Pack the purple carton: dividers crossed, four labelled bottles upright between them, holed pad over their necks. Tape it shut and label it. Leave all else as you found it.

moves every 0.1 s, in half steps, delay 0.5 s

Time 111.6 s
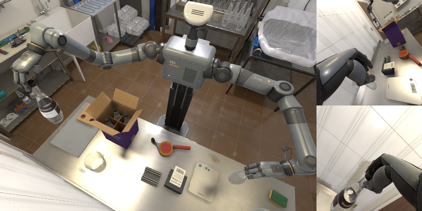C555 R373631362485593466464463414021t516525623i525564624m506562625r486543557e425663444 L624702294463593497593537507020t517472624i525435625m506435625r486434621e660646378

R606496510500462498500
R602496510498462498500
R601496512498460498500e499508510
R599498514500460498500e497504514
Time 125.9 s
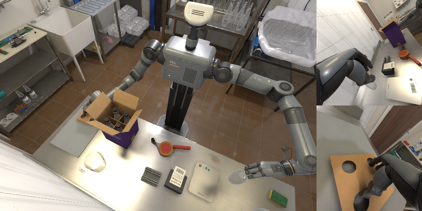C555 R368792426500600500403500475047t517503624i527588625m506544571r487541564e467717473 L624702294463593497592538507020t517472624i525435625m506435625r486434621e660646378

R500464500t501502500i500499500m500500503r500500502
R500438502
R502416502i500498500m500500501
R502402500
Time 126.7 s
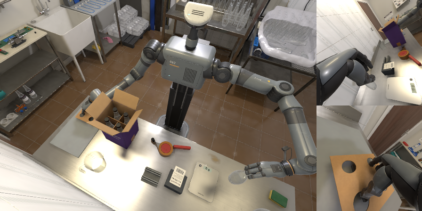C555 R368784426500600500403500475049t517501623i527590625m506544573r487541564e467717476 L624702294463593497592537507020t517472624i525435625m506435625r486434621e660646378

R502396500t500501500
R502396500m500500501
R502396500
R504396496500496500500
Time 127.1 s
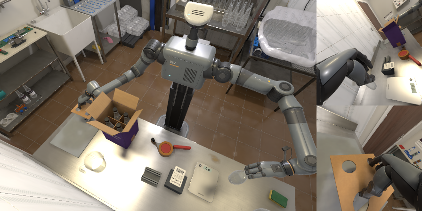C555 R368762426499600500403499474049t517501623i527589625m506544573r487541564e467715482 L624702294463593497592538507020t517472624i525435625m506435625r486434621e660646378

R508398492500494498500
R515400487500490498500
R523400479500484500500
R534406472500478500500
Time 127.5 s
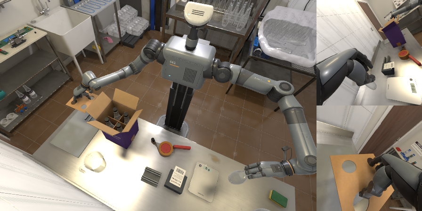C555 R368739426499600500403499474049t517501623i527590625m506544573r487541565e462712485 L624702294463593497592537507020t517472624i525435625m506435625r486434621e660646378

R542414466502472500500
R548430461502468500500
R550446459500466498500e478482493
R552458459500464498500
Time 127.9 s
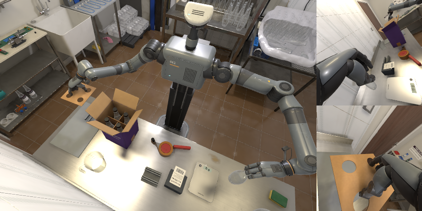C555 R370716424500600500405500470049t517501623i527590625m506544574r487541565e455707484 L624702294463593497592537507020t517472624i525435625m506435625r486434621e660646378

R552468461500464500500
R554478461500464500500
R556484461500464498500
R556490461500464498500
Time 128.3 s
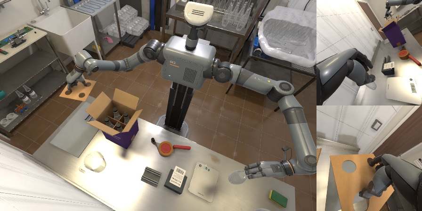C555 R379698417499600500413499451049t517501623i527590625m506544574r487541565e449703482 L624702294463593497592537507020t517472624i525435625m506435625r486434621e660646378

R556494461498464500500
R556498463498464500500
R556500465500464500500
R558500467500466498500
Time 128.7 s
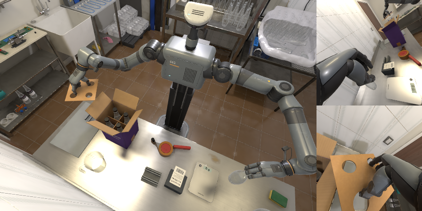C555 R391690408499600500429500430049t517501623i527590625m506544574r487541565e446701480 L624702294463593497592537507020t517472624i525435625m506435625r486434621e660646378

R558500467500466498500
R558500469500464500500e492496494
R560500469500464500500e485482509
R560500471500464500500e486482505
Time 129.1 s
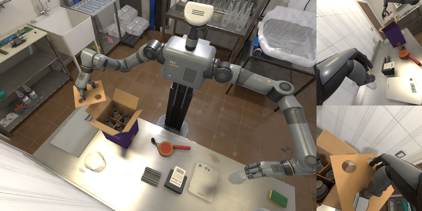C555 R403689399499600500451499413049t517501623i527590625m506544574r487541565e446701478 L624702294463593497592537507020t517472624i525435625m506435625r486434621e660646378

R560500471500464500500
R560502473500464498500
R558506473500466498500
R554524475500468500500
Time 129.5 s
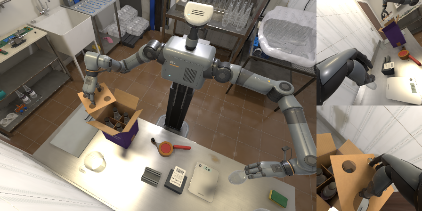C555 R416689392499600500476500403049t517501623i527590625m506544574r487541565e445701476 L624702294463593497592537507020t517472624i525435625m506435625r486434621e660646378

R543542481498474500500
R527544490498484498500
R510534499
R502520502
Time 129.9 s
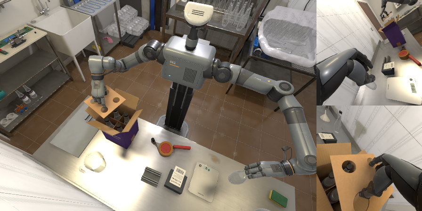C555 R429689386499600500504500400049t517501623i527590625m506544574r487541565e442699475 L624701294463593497592537507020t517472624i525435625m506435625r486434621e660646378

R500506500500500500500
hold
R500500500
R500502500
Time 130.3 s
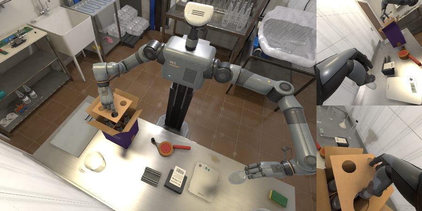C555 R439696381500600500523500403049t517501623i527590625m506544574r487541565e444701474 L624702294463593497592537507020t517472624i525435625m506435625r486434621e660646378

R498514500
R498528500498502498500
R496544500498504498500
R496552500498504498500
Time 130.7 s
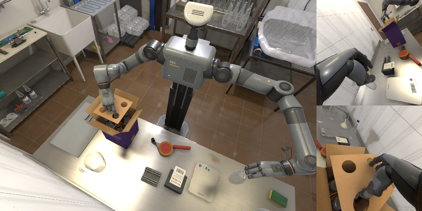C555 R439698381500600500523500403049t517501623i527590625m506544574r487541565e445702475 L624702294463593497592537507020t517472624i525435625m506435625r486434621e660646378

R496552500
R498548500
R500546500
R500542500
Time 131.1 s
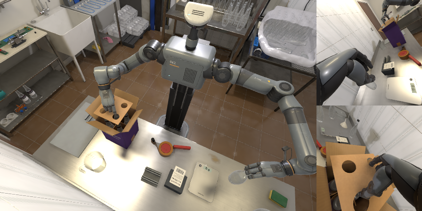C555 R439702381501600499523499403049t517501623i527590625m506544574r487541565e447703476 L624702294463593497592538507020t517472624i525435625m506435625r486434621e660646378

R500534500
R500528500
R500522500
R500518500
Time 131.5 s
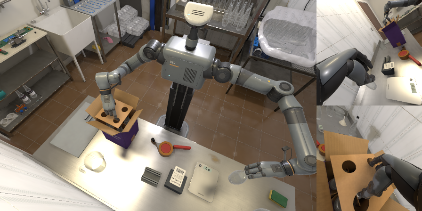C555 R438713381502600499521498402049t517501623i527590625m506544574r487541565e451706481 L624702294463593497592538507020t517472624i525435625m506435625r486434621e660646378

R500512500t500501500i500499500
R498512502500500498500t500500501i500501500
Rt500499500i500502500
Rt501498500i500503500
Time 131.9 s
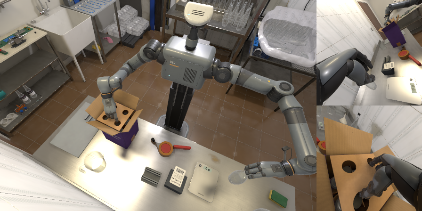C555 R438721381502600499521498402049t517501623i527590625m506544574r487541565e454707483 L624702294463593497592537507020t517472624i525435625m506435625r486434621e660646378

R498510502t500497500i500503500
Rt501494500i501507500
Rt500490500i501510500m500500501r500500501
Rt501491499i501509500
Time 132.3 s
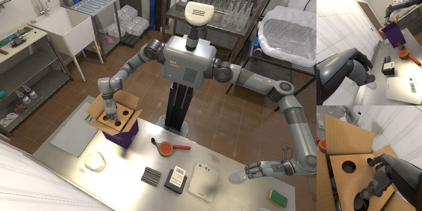C555 R438722381501600499521499402050t516500623i527589625m506544574r487541565e454707483 L624702294462593497592538507020t517472624i525435625m506435625r486434621e660646378

Rt500493498i500504500
hold
hold
R498504502t501501500
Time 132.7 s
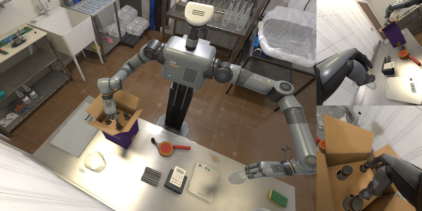C555 R438722381502600500521499402055t517497623i528594625m506544574r487541565e454707483 L624702294463593497592538507020t517472624i525435625m506435625r486434621e660646378

R498492502t501503500
R498476502t501504501
R500466500t500504502e497500490
R502466500
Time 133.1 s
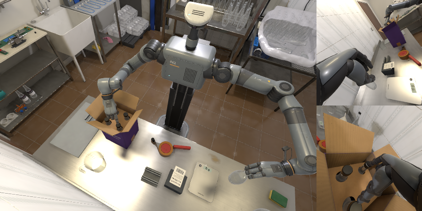C555 R438723381502600500521499402069t517487621i529602625m506544575r487541566e454707483 L624702294463593497592538507020t517472624i525435625m506435625r486434621e660646378

R502480500
Rt499500500
Rt500499500
hold
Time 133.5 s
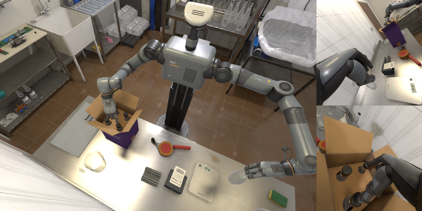C555 R438720381502600499521499402067t517489621i529602625m506544575r487541566e454707483 L624702294463593497592537507020t517472624i525435625m506435625r486434621e660646378

R498496500
R500482500
R500464500
R498442498
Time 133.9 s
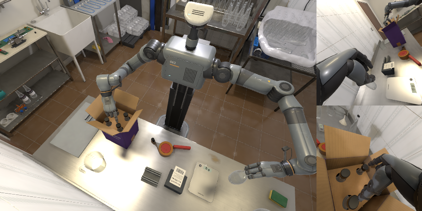C555 R438716381502600499521498402064t517492623i529602625m506544575r487541566e453707481 L624702294463593497592538507020t517472624i525435625m506435625r486434621e660646378

R496424492496498500500
R485420477490490497500
R472426460484484495500
R463442446478480493500
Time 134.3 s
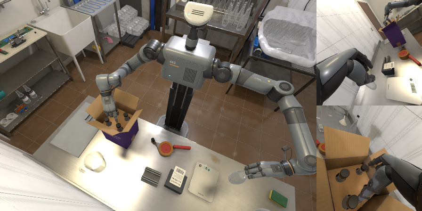C555 R438714381502600499521498402066t517491623i529602625m506544575r487541566e452706480 L624702294463593497592537507020t517472624i525435625m506435625r486434621e660646378

R458454437475478490500
R458462435475478490500
R459466440474480492500
R469474452480484495500
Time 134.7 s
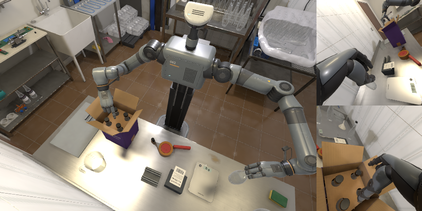C555 R437699378503600495524495403066t517491623i529602625m506544575r487541566e446703474 L624702294463593497592538507020t517472624i525435625m506435625r486434621e660646378

R480482469486490497500
R491490485492494500500
hold
hold
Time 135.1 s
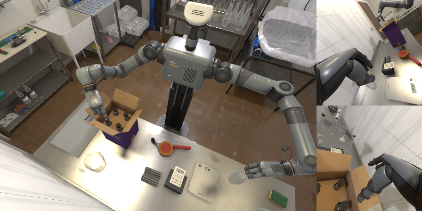C555 R428688365511597479538476411066t517491623i529602625m506544575r487541566e441699460 L624702294463593497592537507020t517472624i525435625m506435625r486434621e660646378

R500500502
hold
hold
R500496500 L500496500
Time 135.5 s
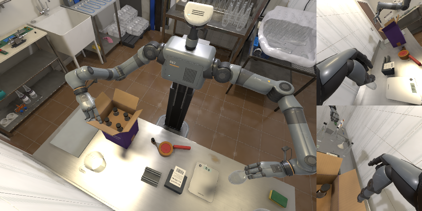C555 R424684356517594470546466418066t517491623i529602625m506544575r487541566e439696453 L624702294463593497592537507020t517472624i525435625m506435625r486434621e660646378

R500482500e502486496 L500482500e498478498
R500466500e502468496 L500464500e498462498
R500456502e500458498 L500454500e500456500
R500454502e498458498 L500456502e500458502
R500458502e500460498 L500460502e500460500
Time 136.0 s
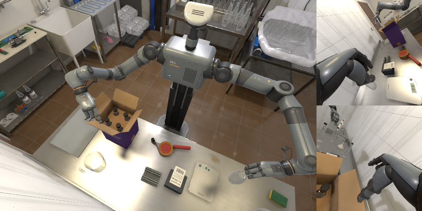C555 R423684357516594470546465418066t517491623i529602625m506544575r487541566e439696453 L624702294463593497592537507020t517472624i525435625m506435625r486434621e660646378

R500474500e504468502 L500474500e500470500
L500492500
hold
hold
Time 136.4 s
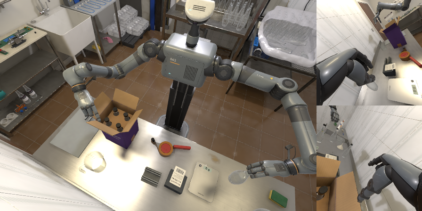C555 R423677357516594470546466418066t517491623i529602625m506544575r487541566e439690452 L624695294463593497592537507020t517472624i525435625m506435625r486434621e660639377

hold
hold
B500500501
B499500506
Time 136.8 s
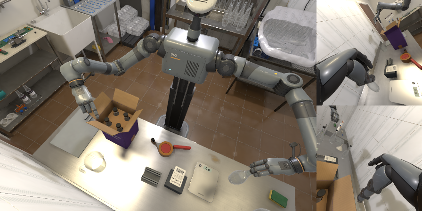C555 R423671357516594470546466418066t517491623i529602625m506544575r487541566e439684452 L624689294463593497592538507020t517472624i525435625m506435625r486434621e660633377

B497500514
B496500524
R504498500 L504500502 B495500533
L506500502 B493500541
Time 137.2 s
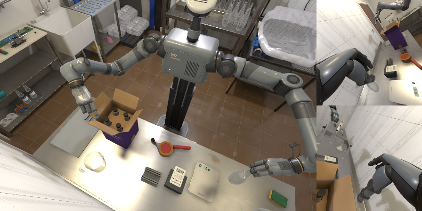C555 R423671357516594470546466418066t517491623i529602625m506544575r487541566e439684452 L624689294463593497592537507020t517472624i525435625m506435625r486434621e660633377

B491500547
L504498502 B490500553
R502498502 L502498504 B489499559
B488499566
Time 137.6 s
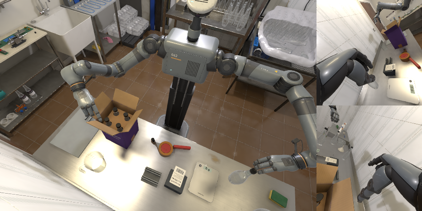C555 R428671351518594470549465420066t517491623i529602625m506544575r487541566e440684449 L632689298463593495592537511020t517472624i525435625m506435625r486434621e663633382

R502500500 B488499570
L502500502 B487499574
B486499578
B485499580
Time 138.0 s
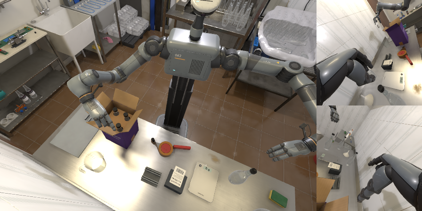C555 R447671337522594473561466428066t517491623i529602625m506544575r487541566e443684436 L656689315464593490589537525020t517472624i525435625m506435625r486434621e673633401

B485499582
B485499583
R500498502 B486499583
B486499581
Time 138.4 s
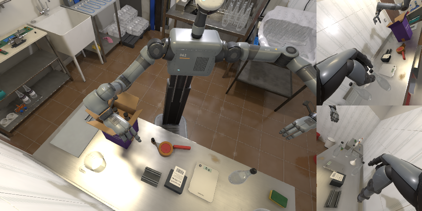C555 R477671322527594479575466443066t517491623i529602625m506544575r487541566e451684418 L686689346467593482582537544020t517472624i525435625m506435625r486434621e684633432

B486499579
B486499576
B486499573
R496500502 B487499569
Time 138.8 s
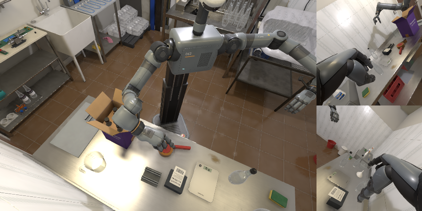C555 R514671314532594486587466464066t517491623i529602625m506544575r487541566e465684400 L711689388472593475569538562020t517472624i525435625m506435625r486434621e687633471

B489499564
B490499558
L500500496 B491499550
R498502496 B492499543
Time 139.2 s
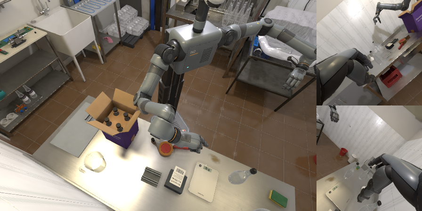C555 R551671314534594494593466485066t517491623i529602625m506544575r487541566e483684386 L724689433479593469552538577020t517472624i525435625m506435625r486434621e681633508

R496500498 L498498496 B493499536
B495499528
B496499520
L500500496 B498499512
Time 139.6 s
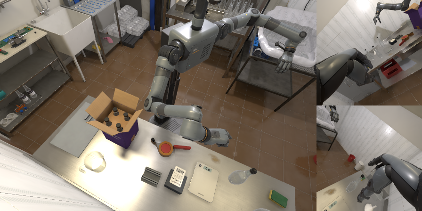C555 R579671321534594501594466503066t517491623i529602625m506544575r487541566e500684379 L727689470485593465536538585020t517472624i525435625m506435625r486434621e670633537

R498502496 B498499505
B491499501
B479499500
B465500498
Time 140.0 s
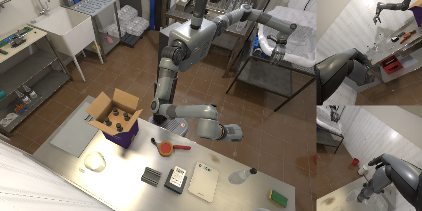C555 R594671326534594504593466513066t517491623i529602625m506544575r487541566e510684376 L725689490489593464527538589020t517472624i525435625m506435625r486434621e661633553

B454500495
L485492513 B445500495
B441500497
B440500497
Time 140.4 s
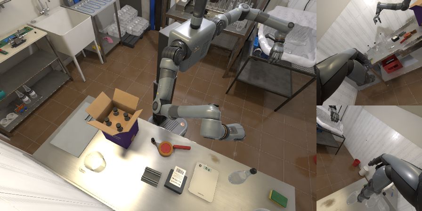C555 R595672328534594505593466514066t517491623i529602625m506544575r487541566e511684376 L724690494489593464525537589020t517472624i525435625m506435625r486434621e658633557

B443500498
B450500498
B460500498
B472500498
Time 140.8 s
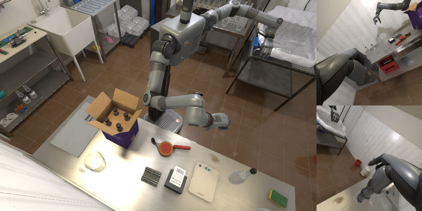C555 R579671343534594505593466514066t517491623i529602625m506544575r487541566e497684389 L707689509490593464526538589020t517472624i525435625m506435625r486434621e644633570

B485500498
B496500497
B501500494
B501500489
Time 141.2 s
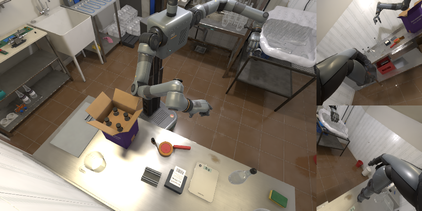C555 R561671360534594504593465514066t517491623i529602625m506544575r487541566e479684406 L690689526490593464526538589020t517472624i525435625m506435625r486434621e626633587

B500500483
B500500476
R490494505 L492496504 B500500469
B500500462
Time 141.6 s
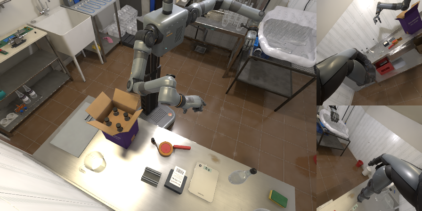C555 R555671364534594504593465513066t517491623i529602625m506544575r487541566e472684412 L685689528490593464527538589020t517472624i525435625m506435625r486434621e621633592

B500500457
R502504494 B500500452
L502500496 B500500447
R496500502 B500500442
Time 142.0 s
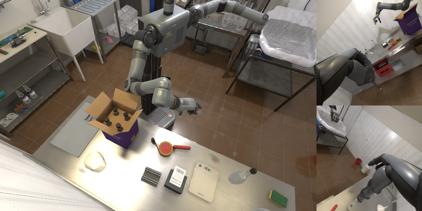C555 R546671360534594502594466508066t517491623i529602625m506544575r487541566e467684414 L686689517487593465532538587020t517472624i525435625m506435625r486434621e624633586

R494498504500502500500 B499500437
B499500433
B500500428
L498500498 B500500425
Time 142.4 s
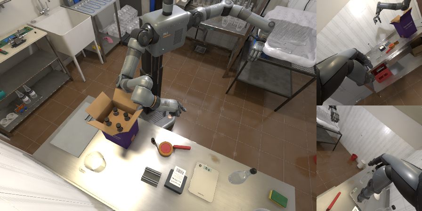C555 R524671356534594498594466495066t517491623i529602625m506544575r487541566e454684420 L684689492482593467544537582020t517472624i525435625m506435625r486434621e632633570

B500500423
L500500498 B500500421
B500500419
L498498502 B499500416
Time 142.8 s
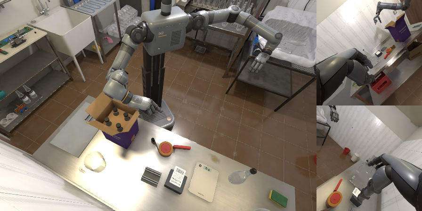C555 R491671358533594491591466476066t517491623i529602625m506544575r487541566e436684433 L675689459476593471559538572020t517472624i525435625m506435625r486434621e639634547

B499500414
R498500502 B500500414
B500500415
B500500416
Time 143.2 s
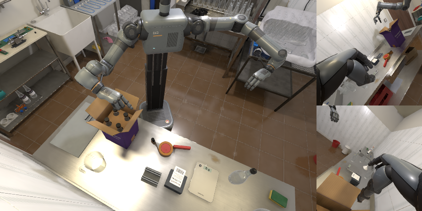C555 R454671366530594483583466455066t517491623i529602625m506544575r487541566e417684453 L656689422470593477574538556020t517472624i525435625m506435625r486434621e641634516

B500500416
B500500416
B499500418
B499500422
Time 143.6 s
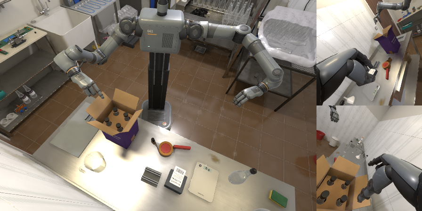C555 R416671386525594476568466436066t517491623i529602625m506544575r487541566e403684479 L626689388465593486586538535020t517472624i525435625m506435625r486434621e636634483

B500500425
B500500427
B500500430
B500500435
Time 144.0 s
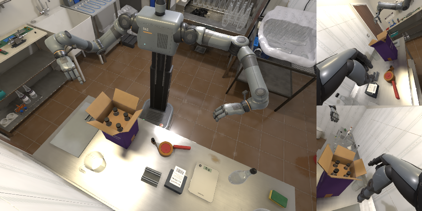C555 R385671414518594471550466420066t517491623i529602625m506544575r487541566e396684507 L589689363463593495592537513020t517472624i525435625m506435625r486434621e622634453

B500500440
R502498500 L502500502 B500500445
B500500450
L504500500 B499500455
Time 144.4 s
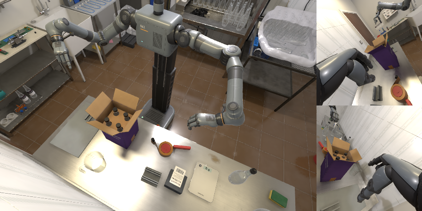C555 R364671446511594467531466411066t517491623i529602625m506544575r487541566e396684534 L551689350463593503592537491020t517472624i525435625m506435625r486434621e604634429

R502500498 B499500461
B500500466
B500500472
B500500478
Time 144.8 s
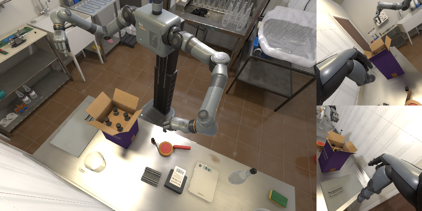C555 R353671473505594466514466407066t517491623i529602625m506544575r487541566e400684555 L520689345464593510589537475020t517472624i525435625m506435625r486434621e585634413

R500500498 L502500500 B500500484
R500500496500498500500 L504500498 B500500491
R502498498 L504500498
hold
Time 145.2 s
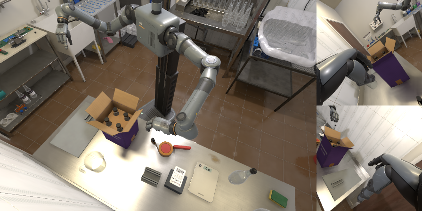C555 R349671492501594466503466406066t517491623i529602625m506544575r487541566e405684569 L500689346465593514586537465020t517472624i525435625m506435625r486434621e571633405

hold
R500500500
hold
hold
